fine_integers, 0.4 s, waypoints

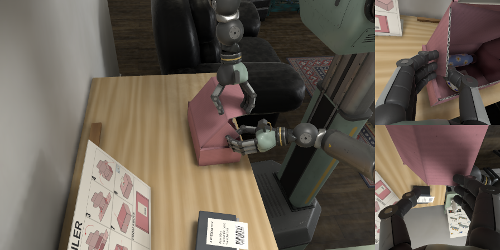R 382 88 255, -8 35 -93, -99 4 10, 62, tips 0 -41 145, 23 36 146, 0 39 147, -23 39 147. L 377 110 129, 85 -40 -35, -37 -92 13, 0, tips 0 9 145, 23 -6 146, 0 -7 145, -23 -7 146. Base. Camera 682 701 852, -17 -68 -72, -98 21 3
38232,8769,25518,-20065,21209,4615,6213,0,-4078,14475,2303,3571,14574,0,3904,14675,-2303,3853,14674,37668,10984,12877,23204,-3449,15571,0,0,917,14500,2303,-601,14560,0,-665,14524,-2303,-721,14622,0,0,0

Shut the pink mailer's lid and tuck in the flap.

37793,8173,23559,-19891,20500,3308,6233,0,-4027,14479,2303,4328,14740,0,3934,14677,-2303,3913,14664,37714,11069,12984,23175,-3445,15529,0,0,-1883,12700,2303,-101,14559,0,36,14324,-2303,680,14122,84,11,0
